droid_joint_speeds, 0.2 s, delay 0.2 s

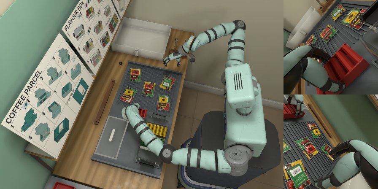R joints 103 118 -84 134 103 -61 53, 442 -341 207, 0 0 -100, 99 17 0, 63, tips 12 1 104, 18 77 106, 3 77 105. L joints 88 21 -56 52 119 -80 -29, 611 -48 60, 0 1 -100, 3 100 1, 55, tips 13 -8 105, 17 -76 106, 3 -75 105. Torso joints 154. Base. Camera 497 598 1343, 7 -52 -85, -98 -17 2

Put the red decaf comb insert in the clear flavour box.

[0.02, 0.00, 0.02, 0.00, 0.03, -0.03, 0.01, 0.21, 0.000, 0.000, 0.000, 0.000, 0.000, 0.000, 0.000, 0.000, 0.000, 0.32, 0.33, -0.12, 0.33, 0.39, -0.18, 0.34, 0.50, 0.000, 0.000, 0.000, 0.000, 0.000, 0.000, 0.000, 0.000, 0.000, -0.005, 0.000, 0.000, 0.00]
